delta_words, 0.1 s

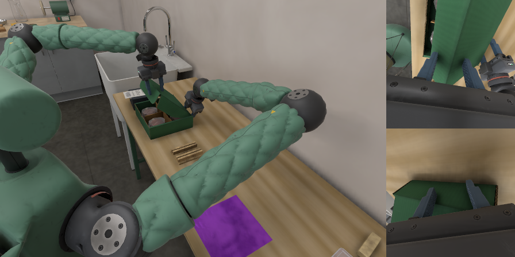R -6 656 987, -30 89 35, 43 45 -78, 59. L -156 489 912, 9 100 5, 87 -10 48, 49. Base. Camera 702, 2 61 79, 100 -3 0

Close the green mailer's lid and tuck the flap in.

R left 3 near 1 tipaway 0 L left 14 down 20 near 6 tipaway 3 tipright 6 close 1 B500500500
